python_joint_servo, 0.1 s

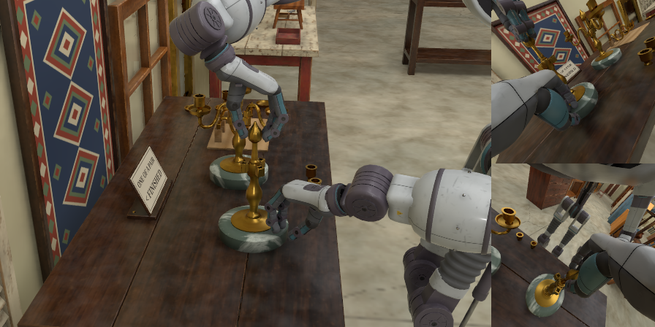R joints 92 -2 -92 75 115 -100 -112, 508 219 258, -1 0 -100, -98 -19 1, 28, tips 22 34 153, 30 82 154, 6 82 154. L joints -20 34 2 125 49 -31 -23, 429 261 48, 35 -18 -92, -81 45 -39, 14, tips 21 -41 153, 30 -75 155, 6 -76 155. Torso joints 549. Camera 371 1400 741, 12 -90 -43, -99 -14 1
right.servo_j([1.598, -0.030, -1.609, 1.312, 2.015, -1.750, -1.951])
right.gripper.move(0.028)
right.move_thumb(0.022, 0.034, 0.153)
right.move_index(0.030, 0.082, 0.154)
right.move_middle(0.006, 0.082, 0.154)
left.servo_j([-0.355, 0.599, 0.039, 2.174, 0.859, -0.539, -0.403])
left.gripper.move(0.014)
left.move_thumb(0.021, -0.041, 0.153)
left.move_index(0.030, -0.075, 0.155)
left.move_middle(0.006, -0.076, 0.155)
torso.move(0.549)

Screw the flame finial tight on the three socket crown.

right.servo_j([1.604, -0.037, -1.612, 1.306, 2.014, -1.756, -1.944])
left.servo_j([-0.345, 0.601, 0.030, 2.157, 0.863, -0.550, -0.401])
left.gripper.move(0.012)
left.move_index(0.030, -0.076, 0.155)
left.move_middle(0.006, -0.073, 0.156)
torso.move(0.548)
